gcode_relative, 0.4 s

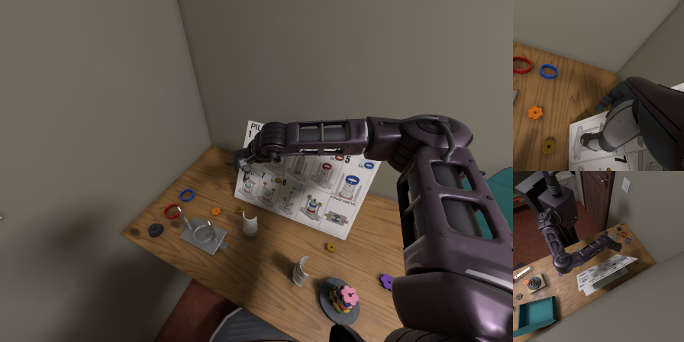R 502 8 174, -8 15 -99, 87 50 0, 24, tips 12 14 105, 12 64 106, 6 37 62, -8 34 55, -18 33 50. Base. Camera 130 -9 571, 69 -6 -72, -9 -100 0

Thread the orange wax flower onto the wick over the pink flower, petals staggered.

G91 G1 X-9.4 Y27.5 Z-36.5 A0.1 B0.1 C8.1 S23.9
